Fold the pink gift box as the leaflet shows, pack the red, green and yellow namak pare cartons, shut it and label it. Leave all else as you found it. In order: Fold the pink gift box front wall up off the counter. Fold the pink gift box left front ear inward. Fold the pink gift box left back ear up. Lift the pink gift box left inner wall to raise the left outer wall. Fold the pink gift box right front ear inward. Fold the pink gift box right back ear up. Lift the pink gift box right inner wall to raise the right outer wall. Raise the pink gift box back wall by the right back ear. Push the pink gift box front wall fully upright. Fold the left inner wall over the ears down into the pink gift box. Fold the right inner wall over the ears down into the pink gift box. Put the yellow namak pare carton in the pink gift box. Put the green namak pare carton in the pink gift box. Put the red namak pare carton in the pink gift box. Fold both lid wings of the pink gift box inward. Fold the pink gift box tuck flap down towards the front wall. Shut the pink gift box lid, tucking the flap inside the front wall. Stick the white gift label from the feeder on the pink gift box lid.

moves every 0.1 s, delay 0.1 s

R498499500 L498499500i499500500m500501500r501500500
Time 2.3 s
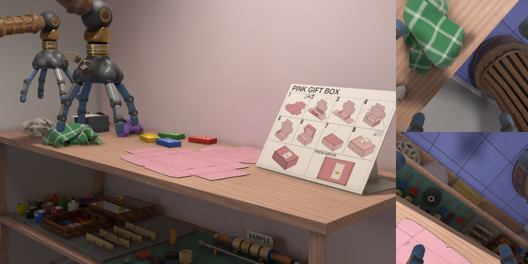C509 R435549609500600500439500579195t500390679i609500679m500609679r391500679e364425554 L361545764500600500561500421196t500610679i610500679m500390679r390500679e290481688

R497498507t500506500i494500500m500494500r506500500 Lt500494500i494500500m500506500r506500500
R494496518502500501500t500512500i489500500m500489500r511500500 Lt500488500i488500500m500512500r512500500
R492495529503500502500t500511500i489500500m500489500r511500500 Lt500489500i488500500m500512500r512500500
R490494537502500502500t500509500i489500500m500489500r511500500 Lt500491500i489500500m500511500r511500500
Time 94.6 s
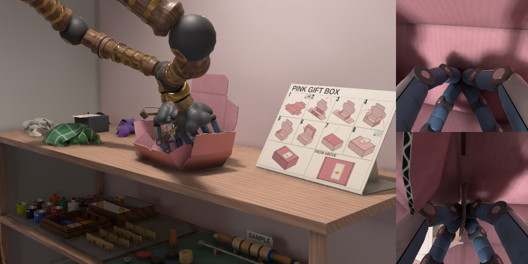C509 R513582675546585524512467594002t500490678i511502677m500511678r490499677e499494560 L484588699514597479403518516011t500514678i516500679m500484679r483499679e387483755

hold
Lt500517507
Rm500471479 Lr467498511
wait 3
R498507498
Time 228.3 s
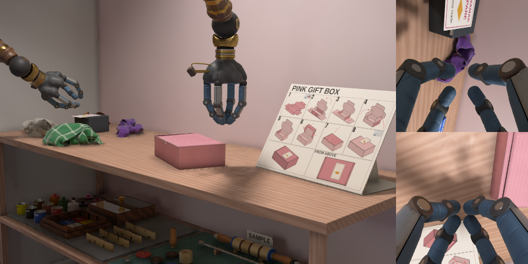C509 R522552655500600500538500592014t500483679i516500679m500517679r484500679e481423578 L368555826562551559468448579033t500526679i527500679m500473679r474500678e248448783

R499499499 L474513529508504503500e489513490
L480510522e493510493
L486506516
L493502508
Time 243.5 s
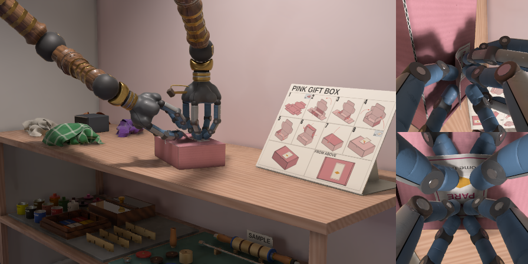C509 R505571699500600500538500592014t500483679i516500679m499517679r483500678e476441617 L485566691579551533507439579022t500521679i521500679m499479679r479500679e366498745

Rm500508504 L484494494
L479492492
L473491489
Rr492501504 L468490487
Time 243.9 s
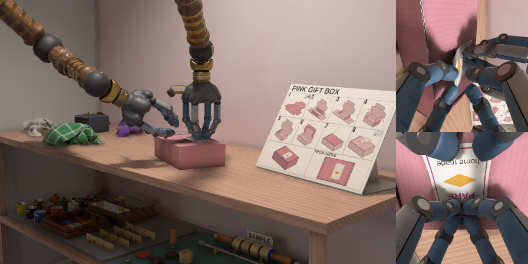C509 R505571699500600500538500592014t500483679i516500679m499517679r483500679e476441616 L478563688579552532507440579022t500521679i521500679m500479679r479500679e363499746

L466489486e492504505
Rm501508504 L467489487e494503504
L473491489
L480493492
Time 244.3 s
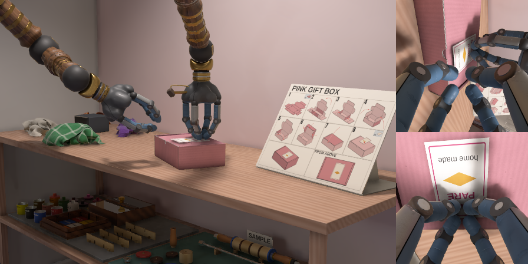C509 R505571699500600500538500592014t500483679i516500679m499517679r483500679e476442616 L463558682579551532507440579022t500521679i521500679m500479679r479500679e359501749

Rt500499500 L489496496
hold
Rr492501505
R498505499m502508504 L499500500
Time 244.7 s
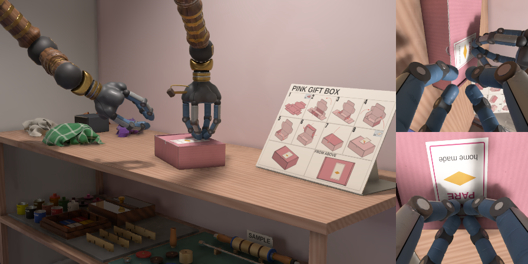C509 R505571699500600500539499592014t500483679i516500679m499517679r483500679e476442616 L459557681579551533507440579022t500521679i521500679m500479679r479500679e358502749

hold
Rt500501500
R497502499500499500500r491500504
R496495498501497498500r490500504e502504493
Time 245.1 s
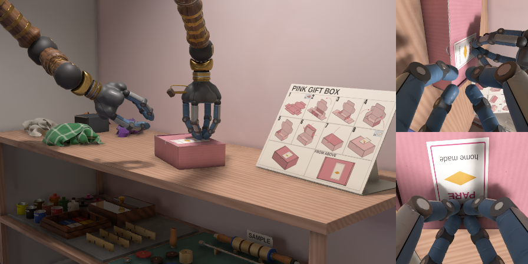C509 R505571698501600500538499592015t500483679i516500679m500517679r484501679e476441616 L459557681579552533507439579022t500521679i521500679m500479679r479500679e358502749

R495493497501496497500e502502487
R494494498m500499500r499499500
R496499498m499494497r506499497
R497506499r507499496
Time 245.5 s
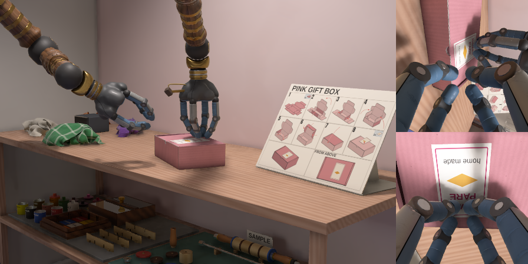C509 R503569698503600502535497594020t500483679i516500679m501523682r476500682e477440612 L460557681579552533507440579022t500521679i521500679m500479679r479500679e358501749

R498509500m499495497
R499506501
R498505500r501501500
hold
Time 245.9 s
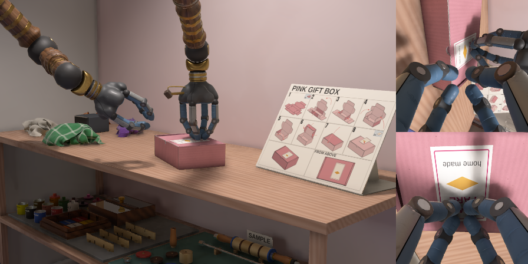C509 R503571698503600501535498594014t500484679i516500679m500517679r483500679e477442613 L459557681579551533507439579022t500521679i521500679m500479679r479500679e358501749

R499501500
R499494500r501500500
R494489498
R486489494
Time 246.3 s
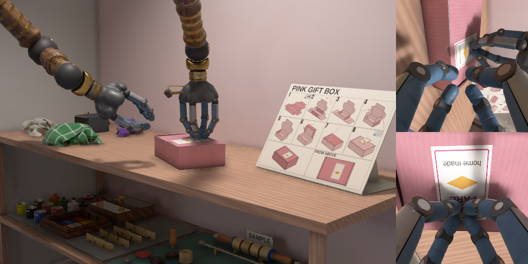C509 R503570698503600501535498594014t500483679i516500679m500517679r483500679e477442612 L460557681579552533507440579022t500521679i521500679m500479679r479500679e358501749

R481494492e502492495
R480500491r499500500e501494496
R485506494 L499499500
R493511498
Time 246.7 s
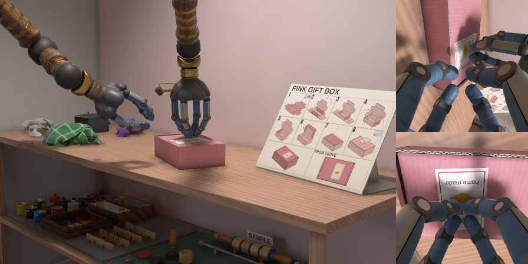C509 R496568694504600502535497594014t500483679i516500679m500517679r484500679e478437609 L459557681579551533507439579022t500521679i521500679m500479679r479500679e358502749

R497511500
R499506500
R499505500
hold
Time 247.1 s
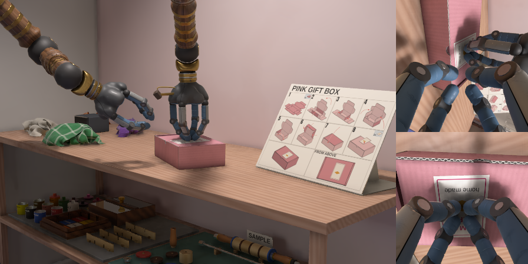C509 R495571694503600501535498594013t500484678i516500678m500517679r483500679e478439609 L459557681579552533507439579022t500521679i521500679m500479679r479500679e358501749

R499501500
R499494500t500499501i501499501
R495490498
R486489494e502490496
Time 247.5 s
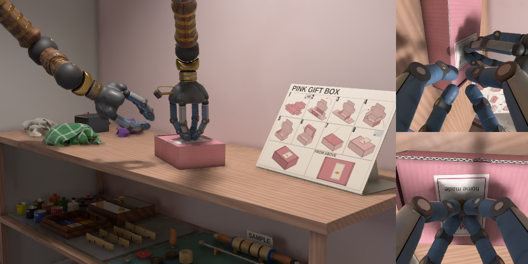C509 R495570694503600501535498594014t500483679i517500679m500517679r483500679e478439609 L460557681579552533507440579022t500521679i521500679m500479679r479500679e358502749

R481494492e501490496
R480500492
R485506494
R493511497
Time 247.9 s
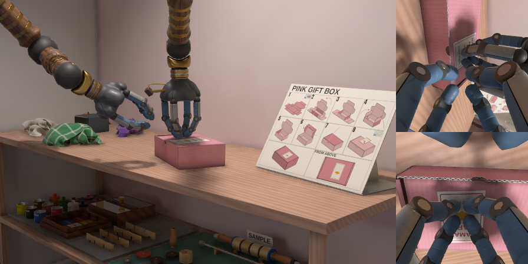C509 R487569690504600502535497594014t500483679i517499679m500517679r483500679e479435606 L459557681579551533507439579022t500521679i521500679m500479679r479500679e358501749

R498510499
R498507500
R499506500i500501500
Rt500499500
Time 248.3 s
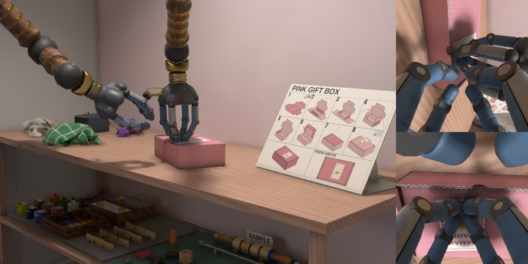C509 R486571690503600501535498594013t500484679i516500679m500517679r483500679e479437606 L459557681579551533507439579022t500521679i521500679m500479679r479500679e358501749

hold
hold
hold
R499493499t500492501i508500501m500508501r493500501 L492496508t500506500i505500500m500494499r494500500
R499482498t500484501i516500501m500515501r486500501e502488495 L484492516t500512500i511500500m500489499r489500500
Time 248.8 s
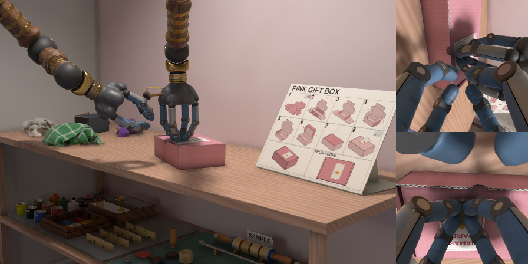C509 R486571690503600501535498594013t500483678i516500678m500516678r483500678e479438607 L459557681579552533507440579022t500521679i521500679m500479679r479500679e358501749

R498473491t500482500i518500500m500518500r483500500e503478490 L480489521t500516500i516500500m500484500r484500500
R496471480t500484500i518500500m500518500r482500500 L479488521t500513500i515500500m500485500r485500500
R497475471m500512500r488500500 L479489521t500508500
R497483466 L479491520m500495500
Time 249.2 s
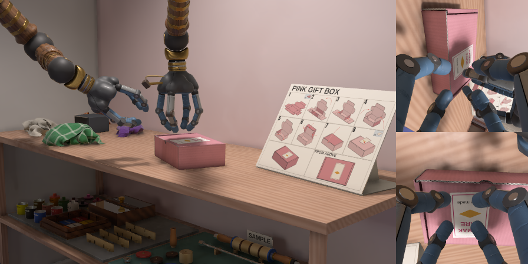C509 R486561684504600502535497594053t500463679i536500679m500536679r465500679e480428601 L451552690579552532507440580055t500538679i537500679m500463678r463500678e351498758

R498486464e501483472 L480490521
R498486464 L481490521
R498485465 L483491519
R498485465 L486492515
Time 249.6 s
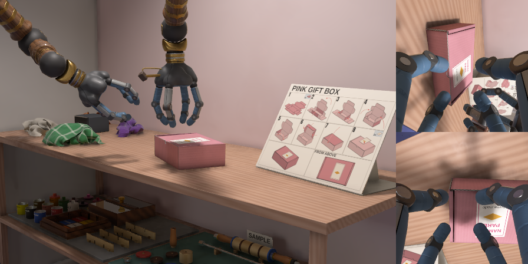C509 R486554668504600502535497594060t500460679i540500679m500540679r460500679e481420586 L442548699579551532507440579060t500540679i540500679m500460678r460500678e343494767

R497486465e496484471 L491496508
R497486466e495482473
R498489472
R498492480
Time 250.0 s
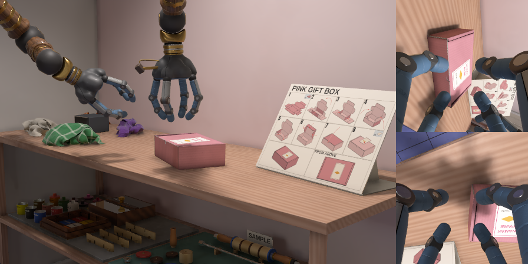C509 R485548653504600502535497594060t500460679i540500679m500540679r460500679e479412572 L440547702579551533507440579060t500540679i540500679m500460678r460500678e339491771

R498496490
R498498497
hold
hold
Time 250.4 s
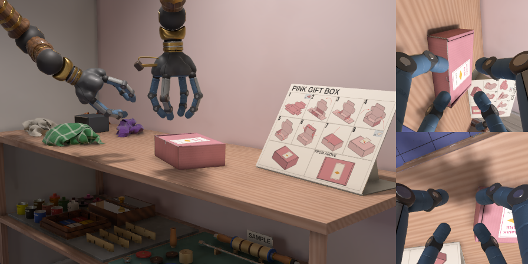C509 R485547649503600502535497594060t500460679i540500679m500540679r460500679e478409567 L440547702579552533507440579060t500540679i540500679m500460678r460500678e339491771

hold
R499499500
R500499500
R500499499 L498499499
hold
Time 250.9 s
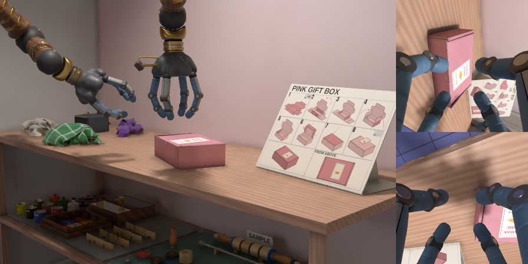C509 R485547649503600502535497594060t500460679i540500679m500540679r460500679e478409567 L440547702579552533507439579060t500540679i540500679m500460678r460500678e339491771

hold
hold
hold
hold
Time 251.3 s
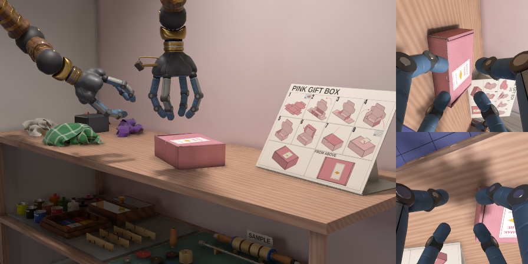C509 R485547648503600502535497594060t500460679i540500679m500540679r460500679e478409567 L440547702579552533507439579060t500540679i540500679m500460678r460500678e339492771

hold
hold
hold
hold
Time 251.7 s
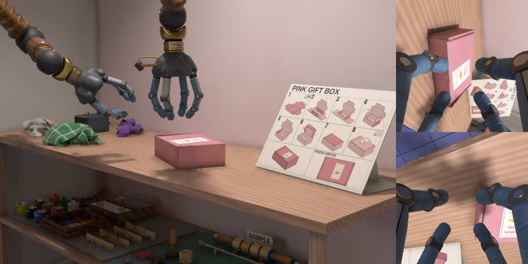C509 R485547648503600502535497594060t500460679i540500679m500540679r460500679e478409567 L440547702579552533507439579060t500540679i540500679m500460678r460500678e339492771

done
